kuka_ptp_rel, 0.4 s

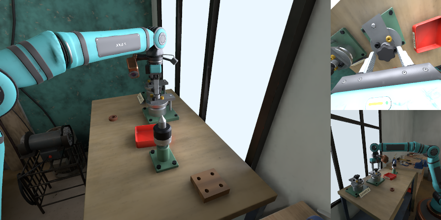R joints -56 17 73 0 90 -132, 485 641 131, 0 0 -100, 15 -99 0, 60. Camera 602 -98 437, -9 87 -49, 100 9 -1

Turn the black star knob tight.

PTP_REL {A1 0.02, A2 0.03, A3 0.05, A4 0.06, A5 0.01, A6 0.17}
GRIP(37.7)
